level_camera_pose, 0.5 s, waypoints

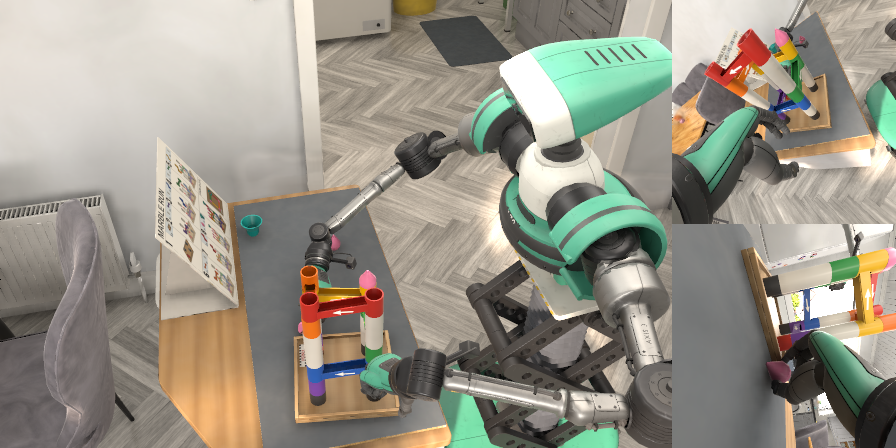R -112 1190 1045, -47 69 -56, 44 -37 -82, 16, tips 15 26 124, 15 70 126, 6 44 64, -10 41 57, -21 41 52. L 63 1008 707, -1 100 0, 51 0 -86, 46, tips 15 -16 124, 24 -77 125, 7 -77 125, -10 -40 66, -22 -39 60. Base. Camera 1942, -2 64 76, 100 4 0
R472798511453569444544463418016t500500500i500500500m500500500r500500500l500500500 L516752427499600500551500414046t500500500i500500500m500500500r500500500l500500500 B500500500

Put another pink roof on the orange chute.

R472786513455573448539463415002t500505499i501493499m500500499r499502499 L516752427500600499551500414047i500501500
